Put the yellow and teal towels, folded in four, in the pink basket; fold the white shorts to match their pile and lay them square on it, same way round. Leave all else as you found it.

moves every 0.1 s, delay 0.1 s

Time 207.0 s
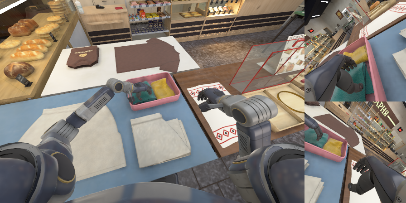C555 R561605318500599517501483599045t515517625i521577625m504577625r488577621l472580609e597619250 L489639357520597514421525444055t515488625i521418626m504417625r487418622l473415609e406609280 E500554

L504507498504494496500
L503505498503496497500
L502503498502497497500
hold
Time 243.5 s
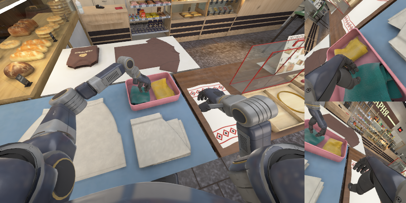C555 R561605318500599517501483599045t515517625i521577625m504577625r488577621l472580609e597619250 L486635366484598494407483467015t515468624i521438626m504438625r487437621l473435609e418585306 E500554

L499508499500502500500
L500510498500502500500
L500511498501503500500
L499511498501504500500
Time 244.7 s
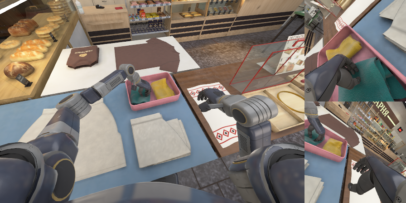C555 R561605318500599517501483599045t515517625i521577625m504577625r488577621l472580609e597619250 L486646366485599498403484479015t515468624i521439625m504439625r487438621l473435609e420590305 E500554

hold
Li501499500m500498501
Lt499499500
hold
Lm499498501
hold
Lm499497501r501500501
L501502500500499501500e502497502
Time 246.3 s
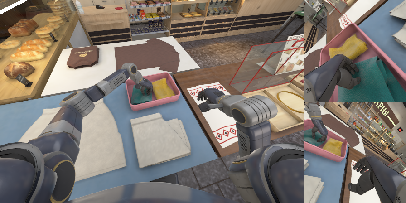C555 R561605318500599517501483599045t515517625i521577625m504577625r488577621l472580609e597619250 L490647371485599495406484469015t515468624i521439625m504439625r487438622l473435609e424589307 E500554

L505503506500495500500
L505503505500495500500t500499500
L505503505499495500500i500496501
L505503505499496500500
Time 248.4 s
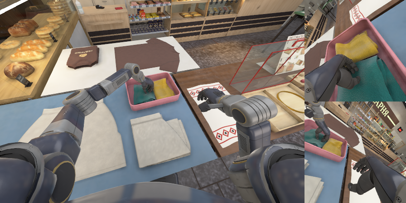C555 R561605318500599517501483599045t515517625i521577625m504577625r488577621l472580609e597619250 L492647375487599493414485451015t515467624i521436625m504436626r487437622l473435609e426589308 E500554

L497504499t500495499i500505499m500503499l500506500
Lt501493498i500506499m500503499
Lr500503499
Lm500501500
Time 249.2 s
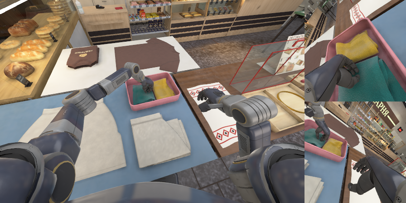C555 R561605318500599517501483599045t515517625i521577625m504577625r488577621l472580609e597619250 L491645374486599492415484451007t516463623i521441625m504440624r487443622l473442609e426588308 E500554

L495468495t500505502i500497501m500498501r500498500l500499500
L494466491500500499500t500504501r500493500l500494500
L494470490
L496484494r500496500
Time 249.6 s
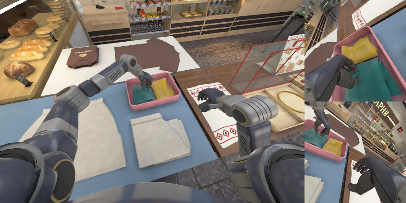C555 R561605318500599517501483599045t515517625i521577625m504577625r488577621l472580609e597619250 L488631371487599492414485451014t515468624i521438626m504438626r487439622l473438609e420582308 E500554

L498495498
hold
Rt500504500i500497500m500497500r500497500l500497500 L499499499t500503500i500497500m500497500r500497500l500497500
R496500500t500505500i500495500m500495500r500495500l500495500 L495493495501499499500t500511500i500489500m500489500r500490500l500490500
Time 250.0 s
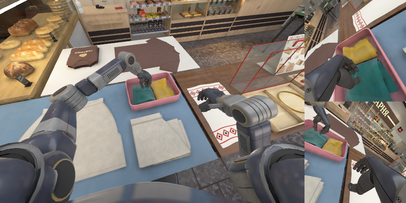C555 R561605318500599517501483599045t515517625i521576625m504577625r488577621l472580609e597619250 L488630371487599492414484451015t515468624i521438626m504438626r487438622l473436609e419582308 E500554

R492500502500499500500t500505500 L488486492501498499500t500512500i500488499m500488499r500488500l500490500
R485500505500498500500t500503499i500499500m500499500r500497500l500496500 L480479488501497498500t500510500i500491500m500491500l500490500
R480501509499497500500t501512497i500495499m500497499 L474473484502496497500m500496500
R477503511499497500500t500503499i500499500m500499500 L470474482502494497500
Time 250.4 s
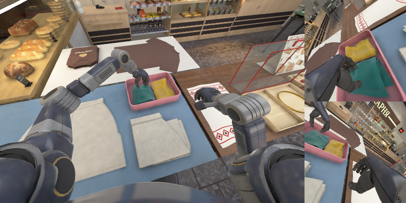C555 R557605320500599517499483599035t515522624i521572625m504573625r488572621l472574609e597618253 L482622367490599493416488447038t515480624i521426625m504426625r487426622l473424610e413581305 E500554

R475503511500497500500t500508498i500495499m500497499 L470477481502493498500e470496480
R472503512500497500500t499495502i500501501m500500501 L470480479501492498500
R470503514500497500500 L469483478501491498500
R467503516500496500500e493490531 L468486476502490498500
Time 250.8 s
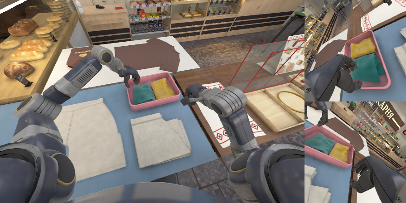C555 R545607326499599515494485599028t515527624i521569625m504571625r488572621l472573609e596616264 L469612359494600495422492437040t515481624i521426626m504426625r487425622l473423610e399580296 E500554

R463504517500496500500t500498500e490489532 L467487475502489498500
R461504517500496500500e485491532 L467488473501487498500
R460505518500496500500e481492531 L467489472501486498500
R459506517499496501500e479492528 L467490472502487499500
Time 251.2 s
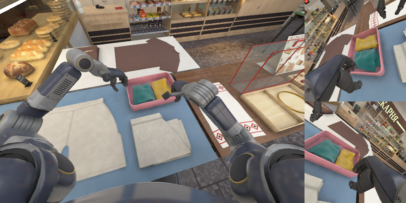C555 R529609334499599514488486598033t515523624i521571626m504571626r488572621l472573609e592612279 L454607348498600498435497424040t515481624i521426626m504426625r487425622l473423610e388583281 E500554

R460506516500496501500e478492525 L468492472502487499500
R461506515500497500500e478492523 L469494472501487499500
R460507513500497500500e476492521 L470495471501487499500
R458509513500497500500e474493519 L470496470502487499500
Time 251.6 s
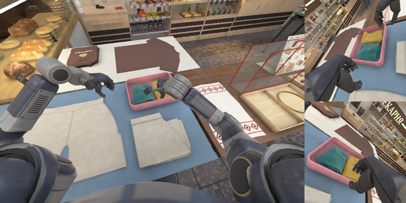C555 R511612342498599513483487598033t515523624i521571626m504571626r488572621l472573609e582608291 L440604336500600501452501412040t515481624i521426626m504426625r487425622l473423610e381586263 E500554

R456510513500496501500e472493518 L470496468503488499500
R456511513500497501500e471493516 L470496467502488499500
R458513511500497500500e471493513 L471497468502487500500
R461515509500497500500e473495509 L473498470502487500500
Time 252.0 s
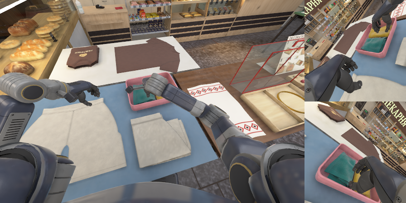C555 R491617348497599512478488597033t515523624i521571626m504571626r488572621l472573609e569604299 L426602322502600505471506405040t515481624i521426626m504426625r487425622l473423610e380591241 E500554

R465517507e475497506 L475498471502488500500e515516463
R472519504500499501500 L477498474501489500500e519524476
R479521501 L480498478501490500500e522528488
R486525499501499501500 L484499484500491500500e519525497
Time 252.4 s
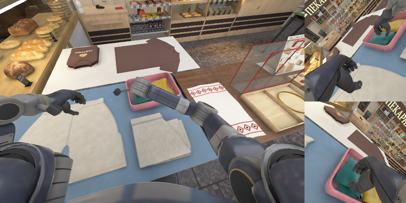C555 R476625351497599511475488596033t515523624i521571626m504571626r488572621l472573609e558602303 L414602311501600509489509401040t515481624i521426626m504426625r487425622l473423610e387599225 E500554

R492528498502499501500 L489500488500493500500e514518502
R496525498503500501500 L493500492500495500500e509512504
R499518498 L495499494499496500500e505507505
R500509498
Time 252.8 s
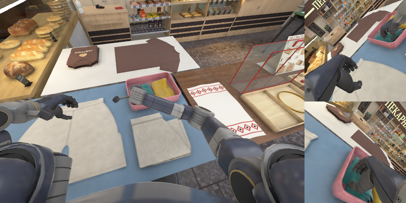C555 R472637351496599514475485596033t515523624i521571626m504571626r488572621l472573609e556607299 L409602306500600509500509400040t515481624i521426626m504426625r487425622l473423610e394609224 E500554

R501503499
hold
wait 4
L502499499
hold
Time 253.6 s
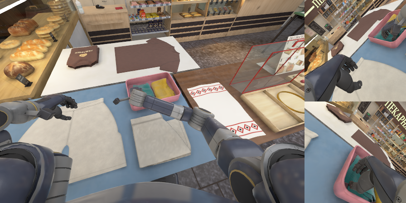C555 R472638351496599514475485596033t515523624i521571626m504571626r488572621l472573609e556608299 L409602306500600508500508400040t515481624i521426626m504426625r487425622l473423610e394609225 E500554

hold
hold
R500502499501500500500
R500504500
R500507500501500501500
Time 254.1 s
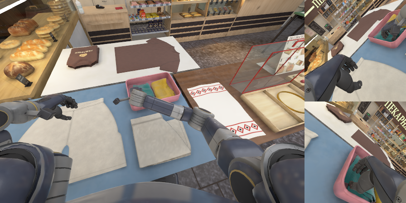C555 R471639351496599515475485595033t515523624i521571626m504571626r488572621l472573609e556608299 L409602306500600508500508400040t515481624i521426626m504426625r487425622l473423610e394609225 E500554

R499509500502500501500
R500509501
R500509500502500500500
R500510500
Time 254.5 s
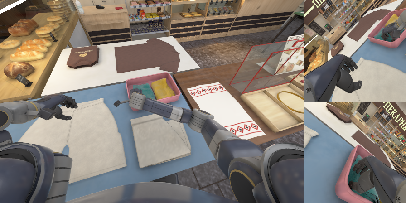C555 R471643352496599517475483595033t515523624i521571626m504571626r488572621l472573609e556609297 L409602306500600508500508400040t515481624i521426626m504426625r487425622l473423610e394609225 E500554

R500510499
R501508499
R501507499
R501506499
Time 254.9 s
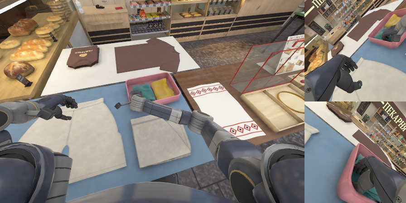C555 R471647352496598518475482595033t515523624i521571626m504571626r488572621l472573609e556611296 L409602306500600508500508400040t515481624i521426626m504426625r487425622l473423610e394609225 E500554

R501504499
hold
hold
hold
